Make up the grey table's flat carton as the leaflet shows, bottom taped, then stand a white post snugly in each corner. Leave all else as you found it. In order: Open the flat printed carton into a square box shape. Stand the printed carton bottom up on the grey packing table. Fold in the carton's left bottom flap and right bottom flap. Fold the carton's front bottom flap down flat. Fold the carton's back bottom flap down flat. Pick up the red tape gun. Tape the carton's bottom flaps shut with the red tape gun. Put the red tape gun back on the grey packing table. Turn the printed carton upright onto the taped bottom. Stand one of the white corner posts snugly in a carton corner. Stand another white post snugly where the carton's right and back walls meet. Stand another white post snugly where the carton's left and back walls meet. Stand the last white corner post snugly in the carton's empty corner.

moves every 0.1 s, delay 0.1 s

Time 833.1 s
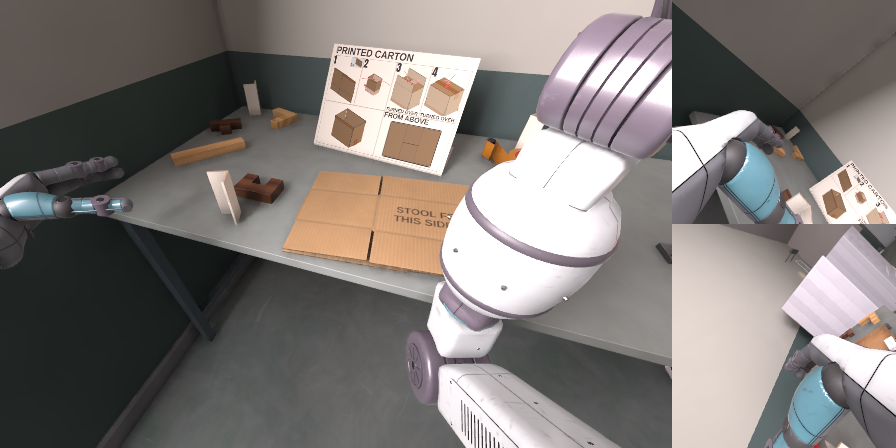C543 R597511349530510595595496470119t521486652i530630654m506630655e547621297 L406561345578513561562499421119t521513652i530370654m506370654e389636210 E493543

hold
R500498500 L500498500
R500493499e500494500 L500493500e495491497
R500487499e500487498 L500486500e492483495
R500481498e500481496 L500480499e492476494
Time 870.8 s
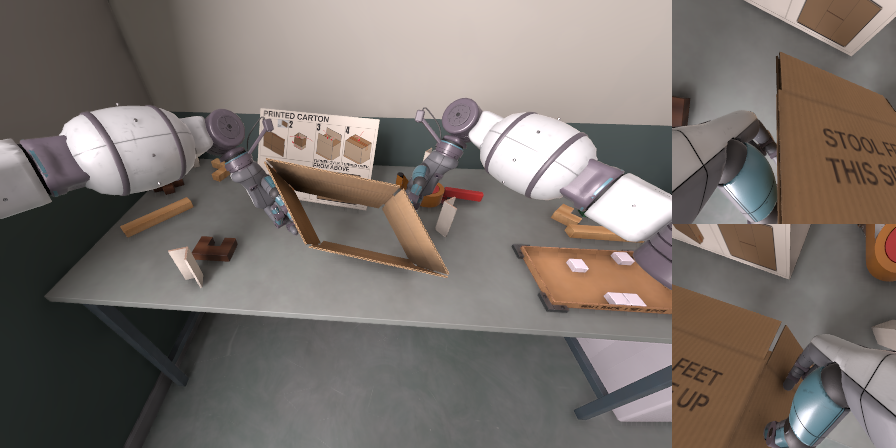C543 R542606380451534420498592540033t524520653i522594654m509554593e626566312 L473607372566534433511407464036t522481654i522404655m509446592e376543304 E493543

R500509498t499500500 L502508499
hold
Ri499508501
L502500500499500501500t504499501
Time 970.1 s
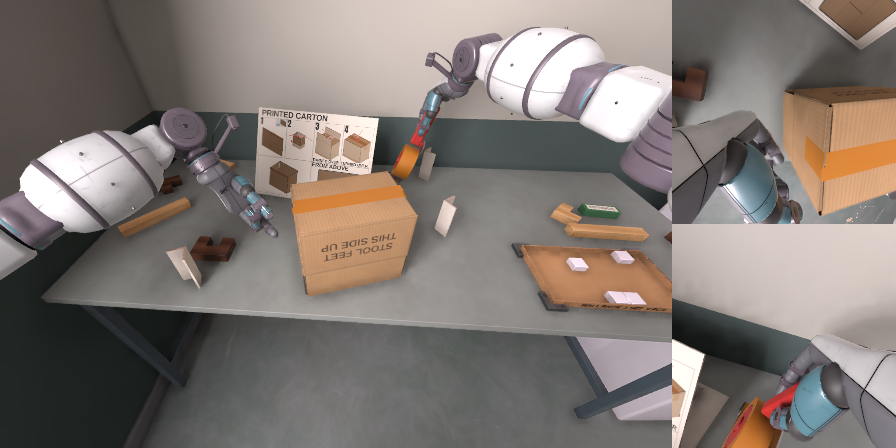C543 R567588462473596495520511597015t523538654i530575654m506573653e609532328 L462597363574525437507405471038t522482653i521402655m508445593e366568289 E493543

Rm501509499
Rm502509498
R500498499t509532486i499475490m502509497
Rt512530487m501509497
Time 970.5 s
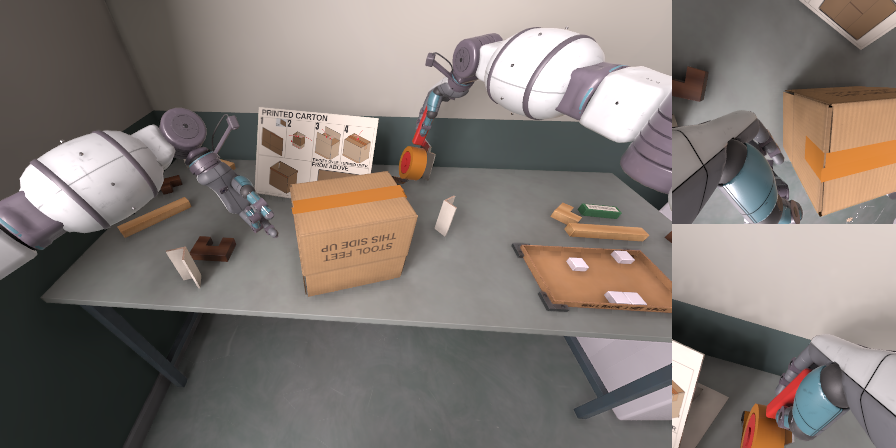C543 R567588462473596495520511597017t516543652i531576655m508586651e609532327 L462597363574525437507405471038t522482653i521402655m508445593e366568289 E493543

R500498499499500501500t513529488m499511499
Rm498506502
hold
hold
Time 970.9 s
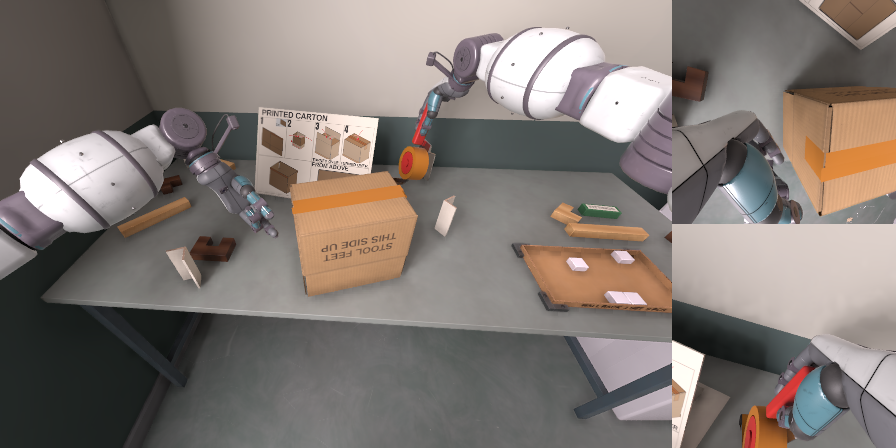C543 R567588461472596495520511597021t516545651i532577655m507597651e609532327 L462597363574525437507405471038t522482653i521402655m508445593e366568289 E493543

hold
hold
hold
R500497499
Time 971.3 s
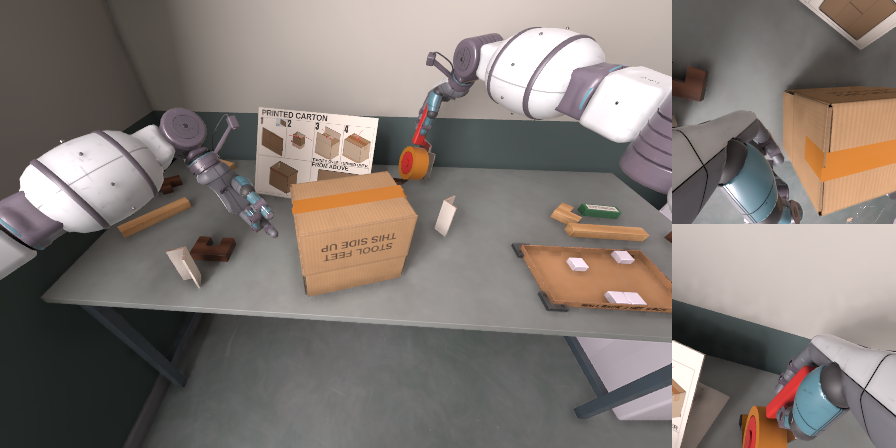C543 R567588461472596495520511597021t516545651i532576655m507596651e609532327 L462597363574525437507405471038t522482653i521402655m508445593e366568289 E493543

R501496498
hold
hold
hold
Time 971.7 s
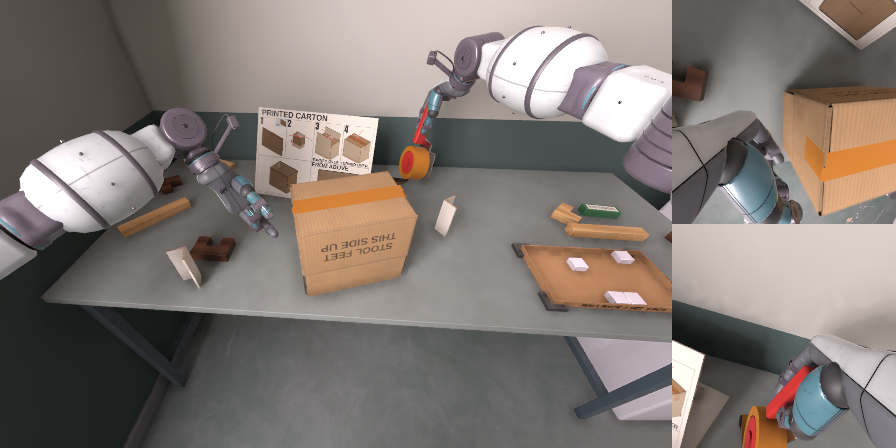C543 R568587461472596495520511597021t516545651i532576655m507596651e610532327 L462597363574525437507405471038t522482653i521402655m508445593e366568289 E493543

R502510498505502504500
R506521496510503509500
R515526493510503510500e535519479
R521521493507502507500e528514480
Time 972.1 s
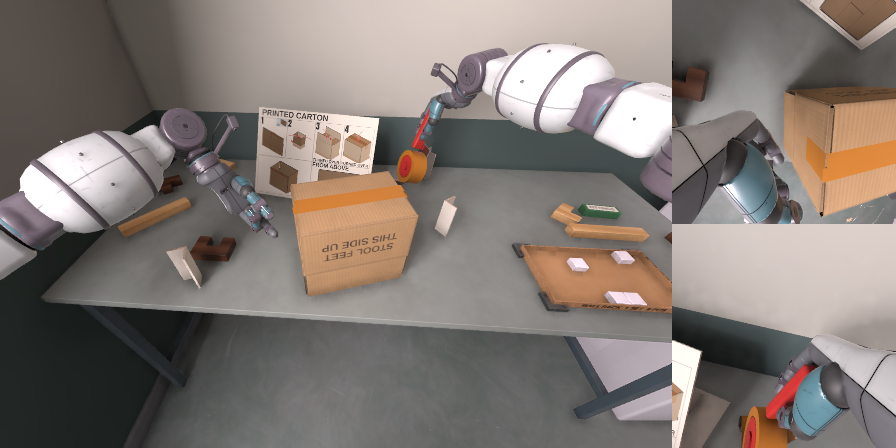C543 R569593460465594504522504597021t516545651i532577655m507596651e616535324 L462598363574525437507405471038t522482653i521402655m508445593e366568289 E493543

R528518491504501504500e523511484
R531519490501501501500e519510486
R534521491e516509488
R534524492499500498500e513509489
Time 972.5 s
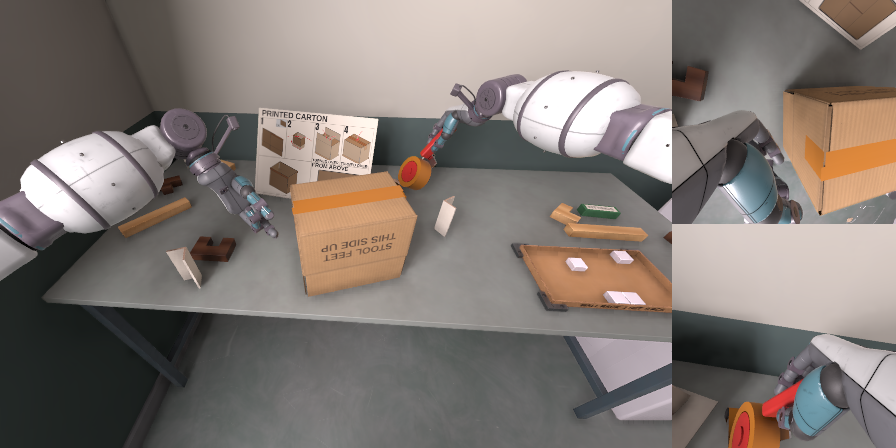C543 R580600458461592510524500597022t516544652i532576654m507596651e626540317 L462598363574525437507405471038t522482653i521402655m508445593e366569289 E493543

R533528493e510511491
R529530493498500498500e507511493
R526532493498500498500e505512495
R525533493e504513495
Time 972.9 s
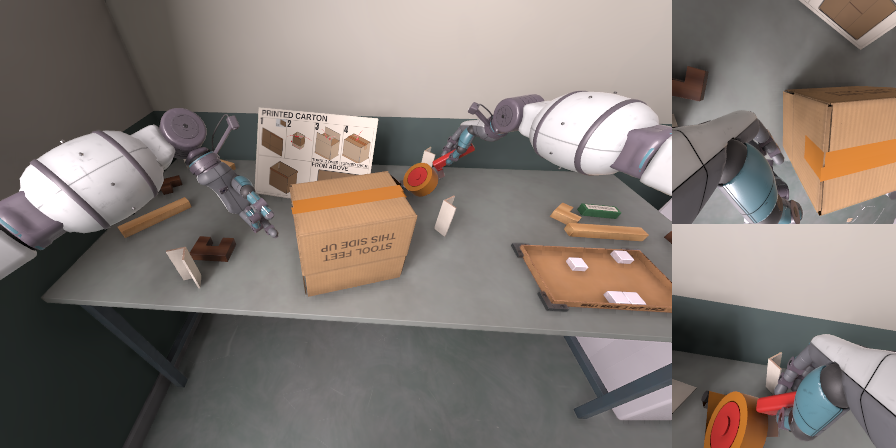C543 R594611454462592510525500597023t516543652i532575654m507596651e631545312 L462597363574525437507405471038t522482653i521402655m508445593e366568289 E493543

R522534494498499498500e501513497
R520535495498499497500e498513499
R516536496e496514502
R513534497499500498500
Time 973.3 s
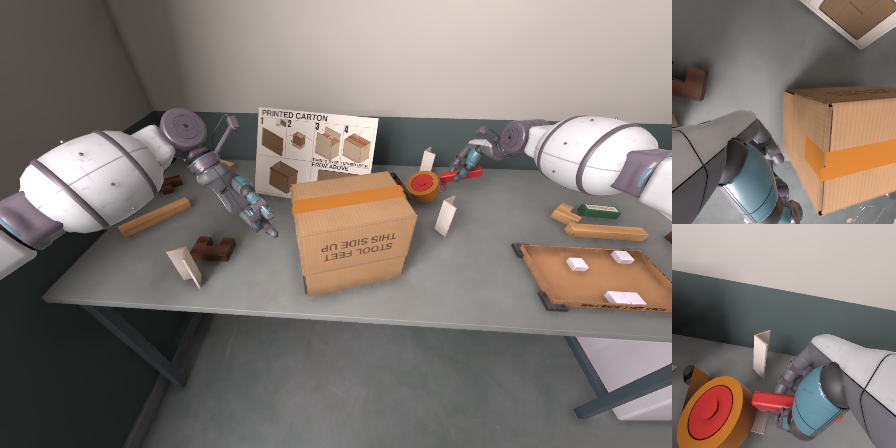C543 R603625452464593509524500597025t518541653i532576654m507596651e633551310 L462597363574525437507405471038t522482653i521402655m508445593e366569289 E493543

R509530497499500498500
R506523499499500498500
R504520499
R503517499499500498500
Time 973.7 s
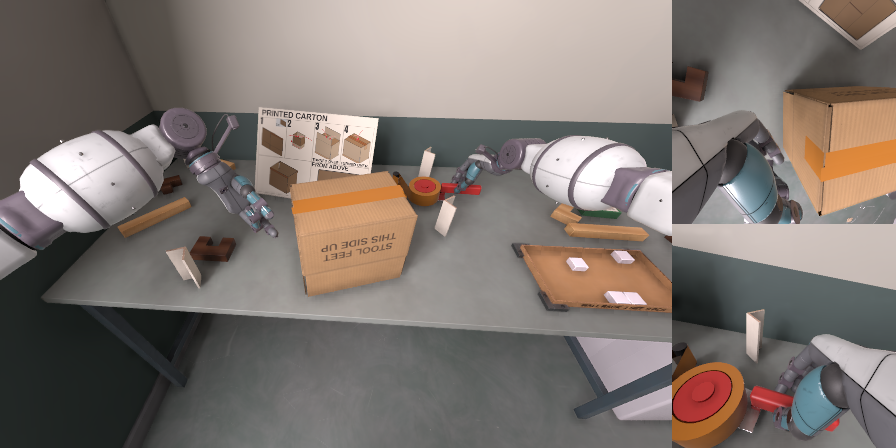C543 R607637451465593509524500597025t521542653i532577655m507596651e631556310 L462597363574525437507405471038t522482653i521402655m508445593e366568289 E493543

R502510499
hold
R500503500
hold
R500503500500499499500t505523492i498479493m500496501
Rt502508498i499493498m500499500
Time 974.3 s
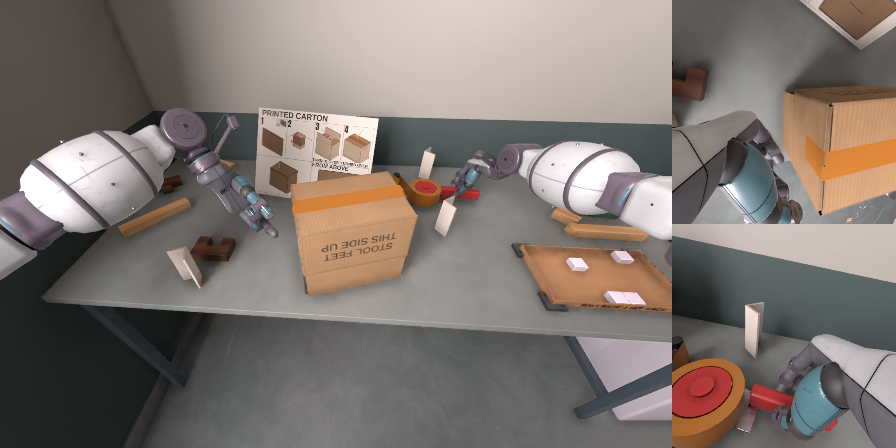C543 R607640451466594508525500597024t522543652i532578655m507596651e630558311 L462597363574525437507405471038t522482653i521402655m508445593e366568289 E493543

Rt500499500i500501500m500501500
Rm500503500
R500502500t500499500m500503500
Ri500500499m500503500
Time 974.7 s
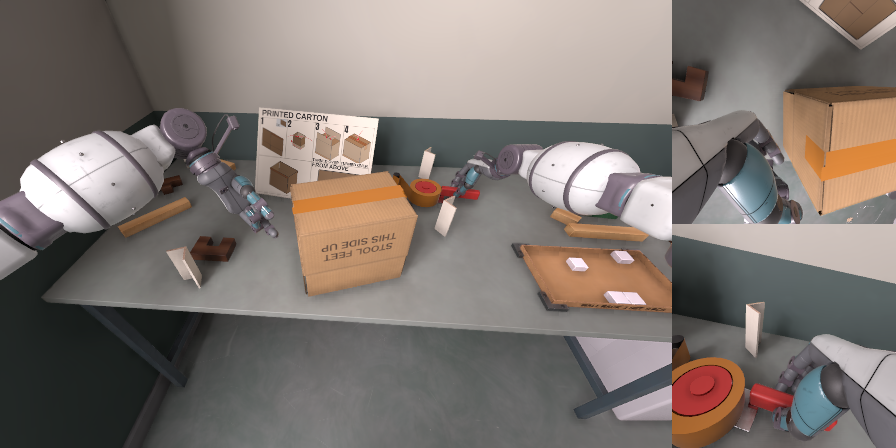C543 R607640451467594508524500597027t522541653i532580656m507596652e630559311 L462597363574525437507405471038t522482653i521402655m508445593e366569289 E493543

Rt500497500i500502500m500504500
Rt500490500i499508499m500507501
Rt499482500i498515499m500511502
Rt499482500i498515499m499513502
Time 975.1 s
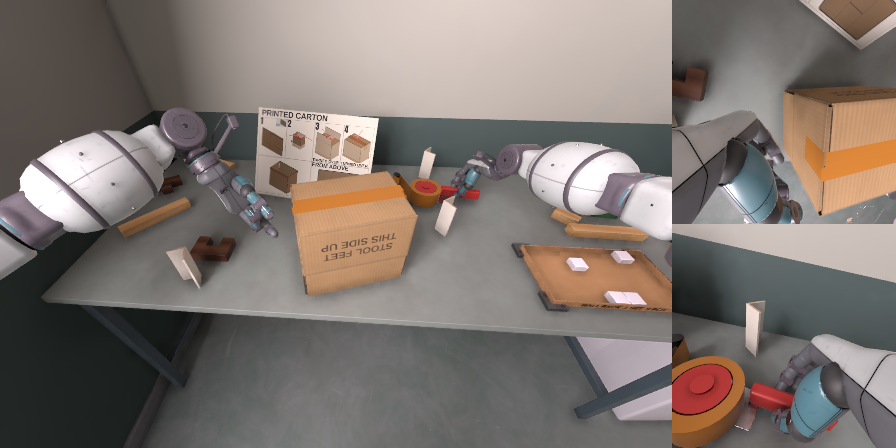C543 R607640451467594508524500597035t522537653i532583655m507601652e630559311 L462597363574525437507405471038t522482653i521402655m508445593e366568289 E493543

Rt500487500i499510500
hold
Rm500501500
Rm500499500
